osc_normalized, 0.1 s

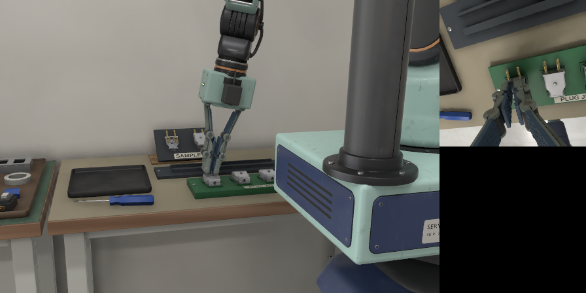R 427 171 905, 1 19 -98, -1 -98 -19, 5. Base. Camera -486 393 1179, 94 -24 -25, -25 -97 1

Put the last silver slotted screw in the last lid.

[0.000, 0.000, 0.000, 0.000, 0.000, 0.000, 1.00, 0.000, 0.000, 0.000]
